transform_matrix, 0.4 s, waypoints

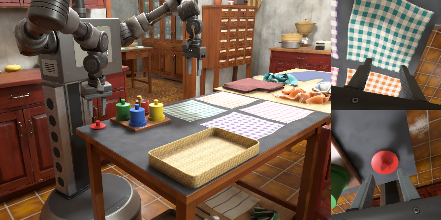R 314 -162 67, -15 5 -99, -31 -95 0, 41. L 494 290 181, 0 0 -100, -98 21 0, 50. Base. Camera 1182 -866 418, -57 76 -30, 80 59 -1
right matrix: 0.939 -0.310 -0.153 0.314 -0.305 -0.951 0.050 -0.162 -0.161 0.000 -0.987 0.067; gripper: 0.041
left matrix: -0.210 -0.978 0.002 0.494 -0.978 0.210 0.000 0.290 0.000 -0.002 -1.000 0.181; gripper: 0.050
base: 0.000 0.000 0.000

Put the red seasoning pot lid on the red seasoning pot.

right matrix: 0.939 -0.309 -0.153 0.313 -0.305 -0.951 0.050 -0.162 -0.161 0.000 -0.987 0.024
